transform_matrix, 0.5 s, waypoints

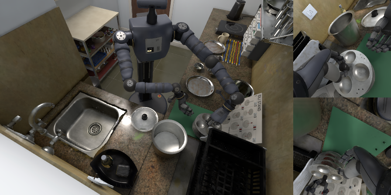R 596 150 116, 80 56 -20, -17 -11 -98, 18, tips 15 30 124, 21 64 126, 4 63 125, -13 64 122, -28 66 109. L 703 231 154, 0 -1 -100, -37 93 -1, 24, tips 16 -29 124, 24 -69 125, 6 -68 125, -10 -42 56, -22 -42 51. Base. Camera 1012 -303 1028, -56 16 -81, 26 96 1
right matrix: 0.571 -0.169 0.803 0.596 -0.821 -0.115 0.559 0.150 -0.003 -0.979 -0.205 0.116; gripper: 0.018; thumb: 0.015 0.030 0.124; index: 0.021 0.064 0.126; middle: 0.004 0.063 0.125; ring: -0.013 0.064 0.122; little: -0.028 0.066 0.109
left matrix: -0.929 -0.370 -0.003 0.703 -0.370 0.929 -0.008 0.231 0.006 -0.006 -1.000 0.154; gripper: 0.024; thumb: 0.016 -0.029 0.124; index: 0.024 -0.069 0.125; middle: 0.006 -0.068 0.125; ring: -0.010 -0.042 0.056; little: -0.022 -0.042 0.051
base: 0.000 0.000 0.000

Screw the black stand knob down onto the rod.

right matrix: 0.571 -0.169 0.803 0.596 -0.821 -0.115 0.559 0.150 -0.002 -0.979 -0.204 0.116; thumb: 0.015 0.030 0.125; ring: -0.013 0.064 0.121
left matrix: -0.865 -0.502 -0.001 0.704 -0.502 0.865 -0.001 0.230 0.001 0.000 -1.000 0.156; gripper: 0.028; thumb: 0.016 -0.026 0.124; index: 0.024 -0.071 0.125; middle: 0.006 -0.070 0.125; little: -0.021 -0.041 0.051
